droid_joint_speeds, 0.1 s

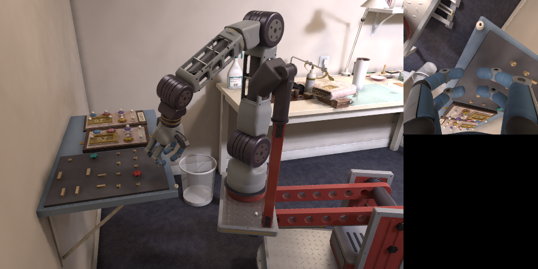R joints -47 -8 125 -17 63 5, 595 200 881, 21 -17 -96, 65 76 1, 20, tips 19 -18 131, 18 18 131, -18 17 130, -18 -18 130. Torso joints 153. Base. Camera 387 1019 1382, 9 -89 -44, -99 -11 0

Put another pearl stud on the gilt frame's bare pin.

[-0.53, 0.15, -0.04, 0.01, 0.03, 0.54, 0.85, 0.000, 0.000, 0.000, 0.000, 0.000, 0.000, 0.000, 0.000, 0.000, 0.000, 0.000, 0.000, 0.000, 0.000, 0.000, 0.00]
